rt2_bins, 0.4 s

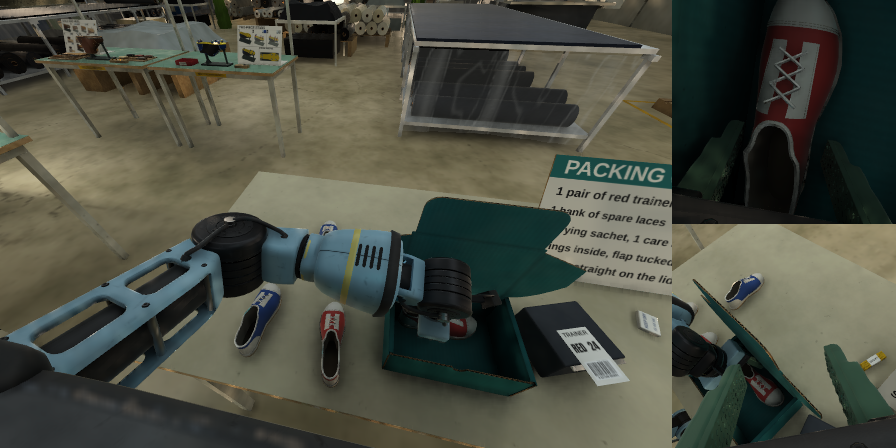R 468 -336 402, 44 62 -64, 81 -58 0, 60. L 442 -135 35, 26 -15 -95, -96 5 -27, 60. Base. Camera 180 15 545, 70 13 -71, 18 -98 0

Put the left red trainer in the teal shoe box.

0 128 128 128 128 128 128 115 125 129 142 128 128 128 117 128 128 128
